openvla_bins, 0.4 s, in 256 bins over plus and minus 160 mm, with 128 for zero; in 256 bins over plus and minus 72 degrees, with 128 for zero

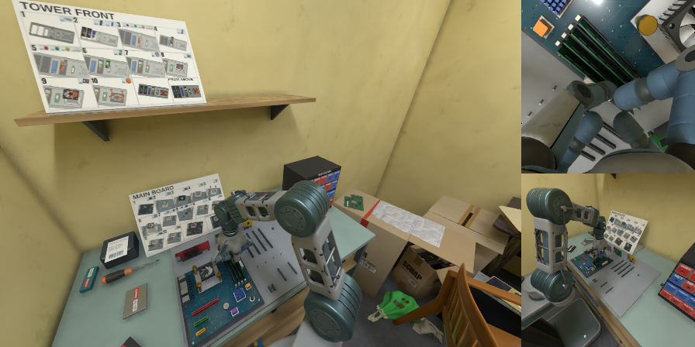R -109 349 710, 0 88 48, -51 -41 76, 2, tips 0 0 158, 20 0 124, 0 21 124, -21 0 125. Base. Camera 736, 0 -88 -48

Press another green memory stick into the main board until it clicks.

129 136 131 128 128 128 3 128 128 128 128 128 128 128 128 128 128 128 128 128 128 128
